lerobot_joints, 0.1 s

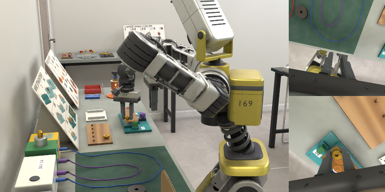R joints 104 49 -110 113 -85 78 159, 407 -191 882, 0 0 -100, 99 -12 0, 25. L joints 132 37 -96 134 -52 82 -67, 243 98 1031, 0 0 -100, 35 -94 0, 21. Torso joints 349. Base. Camera 51 1285 1413, 18 -94 -28, -98 -18 -1
{"right_j1.pos": 104.1, "right_j2.pos": 48.5, "right_j3.pos": -109.5, "right_j4.pos": 112.9, "right_j5.pos": -84.8, "right_j6.pos": 78.0, "right_j7.pos": 159.2, "right_grip.pos": 23, "left_j1.pos": 132.0, "left_j2.pos": 37.2, "left_j3.pos": -96.4, "left_j4.pos": 133.7, "left_j5.pos": -52.4, "left_j6.pos": 81.9, "left_j7.pos": -67.3, "left_grip.pos": 19, "t1.pos": 348.8, "forward.pos": 0.0, "left.pos": 0.0, "turn_left.pos": 0.0}

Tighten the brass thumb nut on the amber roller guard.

{"right_j1.pos": 104.1, "right_j2.pos": 48.5, "right_j3.pos": -109.5, "right_j4.pos": 112.8, "right_j5.pos": -84.8, "right_j6.pos": 78.0, "right_j7.pos": 159.2, "right_grip.pos": 36, "left_j1.pos": 132.0, "left_j2.pos": 37.2, "left_j3.pos": -96.4, "left_j4.pos": 133.7, "left_j5.pos": -52.4, "left_j6.pos": 81.9, "left_j7.pos": -67.3, "left_grip.pos": 19, "t1.pos": 348.8, "forward.pos": 0.0, "left.pos": 0.0, "turn_left.pos": 0.0}
